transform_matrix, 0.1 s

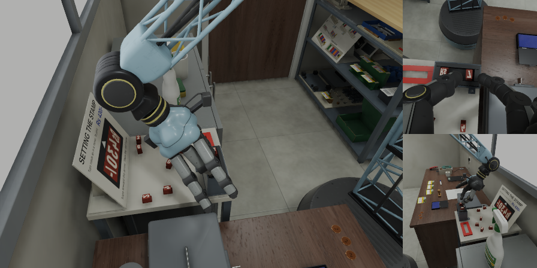R 735 -139 116, -57 16 -81, 24 97 2, 25, tips 0 -25 176, 30 124 157, 0 23 178, -30 124 158. Camera 931 253 598, -30 -67 -68, -91 41 -1
matrix: -0.790 0.236 -0.566 0.735 0.177 0.971 0.158 -0.139 0.587 0.024 -0.809 0.116; gripper: 0.025; thumb: 0.000 -0.025 0.176; index: 0.030 0.124 0.157; middle: 0.000 0.023 0.178; ring: -0.030 0.124 0.158

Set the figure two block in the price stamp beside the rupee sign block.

matrix: -0.852 0.233 -0.468 0.767 0.190 0.972 0.137 -0.144 0.487 0.028 -0.873 0.118; ring: -0.030 0.125 0.156
